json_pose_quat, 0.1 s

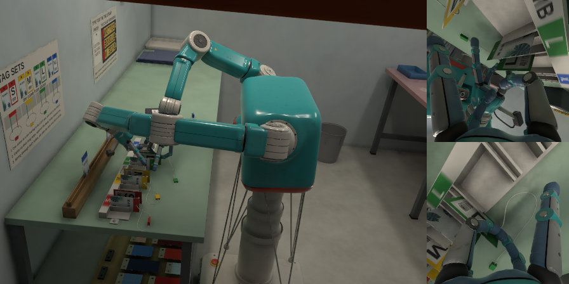R 434 21 29, 17 0 -99, -99 0 -17, 0, tips 0 -4 111, 88 0 115, 0 3 110, -88 0 114. L 480 54 98, -70 -33 -64, 68 0 -74, 13, tips 0 13 111, 96 0 109, 0 -13 111, -96 0 109. Base. Camera 227 1302 788, 0 -89 -46, -100 -5 8
{"right": {"position": [0.434, 0.021, 0.029], "rotation": [0.062, -0.704, 0.705, -0.060], "gripper": 0.000, "thumb": [0.000, -0.004, 0.111], "index": [0.088, 0.000, 0.115], "middle": [0.000, 0.003, 0.110], "ring": [-0.088, 0.000, 0.114]}, "left": {"position": [0.480, 0.054, 0.098], "rotation": [0.170, -0.592, -0.685, 0.391], "gripper": 0.013, "thumb": [0.000, 0.013, 0.111], "index": [0.096, 0.000, 0.109], "middle": [0.000, -0.013, 0.111], "ring": [-0.096, 0.000, 0.109]}, "base": [0.000, 0.000, 0.000]}

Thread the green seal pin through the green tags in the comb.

{"right": {"position": [0.434, 0.021, 0.028], "thumb": [0.000, 0.000, 0.108], "index": [0.091, 0.000, 0.112], "middle": [0.000, -0.001, 0.107], "ring": [-0.089, 0.000, 0.115]}, "left": {"thumb": [0.000, 0.014, 0.111], "index": [0.096, 0.000, 0.108], "middle": [0.000, -0.013, 0.112], "ring": [-0.096, 0.000, 0.108]}}
